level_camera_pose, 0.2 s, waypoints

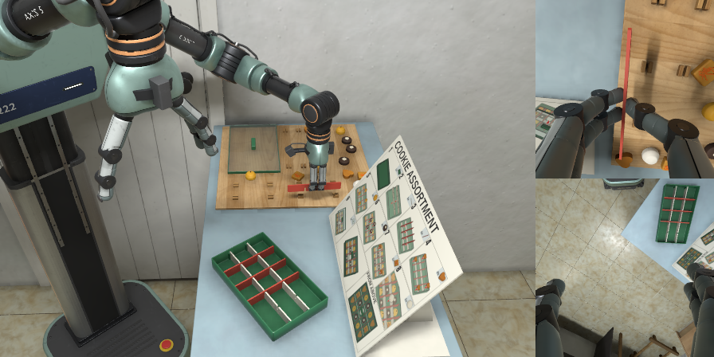R -140 362 480, 0 100 0, 75 0 67, 126, tips 0 -75 146, 12 74 147, -12 74 147. L 123 814 985, 0 100 -1, -8 1 100, 0, tips 0 7 145, 12 -7 147, -12 -7 146. Base. Camera 1741, 0 63 78, 100 0 0
R465591370500600500575500567126t500500500i500500500m500500500 L531703496500600499492501600000t500500500i500500500m500500500 B500500500

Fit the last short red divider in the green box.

L525703484499600498484502599000t500479487i500519490m500516492
